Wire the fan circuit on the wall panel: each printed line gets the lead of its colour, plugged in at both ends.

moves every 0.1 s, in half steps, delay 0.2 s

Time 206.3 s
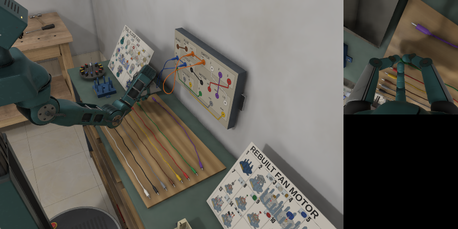C539 R458717548491598516548518414009t500490652i512507653m488507653e433692479

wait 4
R515502509502500499500
R531504516503500497500
R546508525502500496500
R551508528503500495500
R544506526505500496500
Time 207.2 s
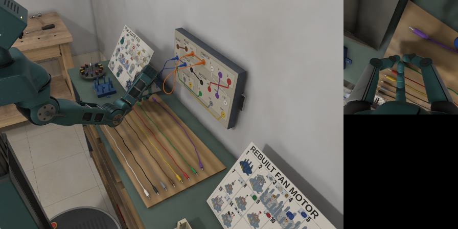C539 R461717550492598517548518414009t500490652i512507653m488507653e434690479

R534504519505500496500
R519502511
R508500504
hold
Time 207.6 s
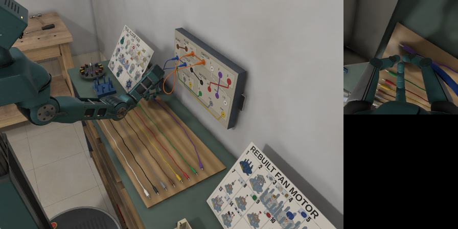C539 R471719555495598519548519415009t500490652i512507653m488507653e439683482

hold
hold
R504500502503500503500
R509502505508498507500
R518502509512494508500
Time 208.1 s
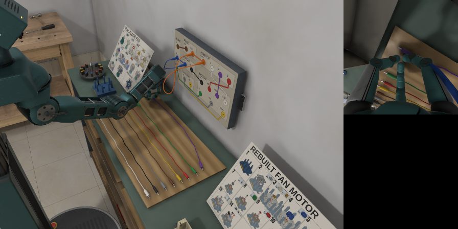C539 R472719555495598519549519415009t500490652i512507653m488507653e439682482

R520502509513492510500
R519500508510494510500
R513502507508496507500
R508510504505498503500
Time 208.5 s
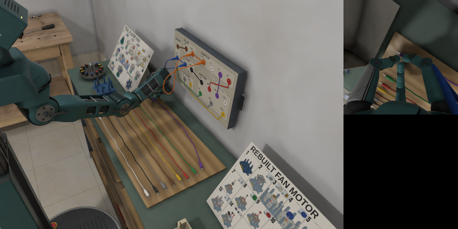C539 R475719557488596527550529419009t500490652i512507653m488507653e443678481

R503518500
R500516500
R498512501
R500508500
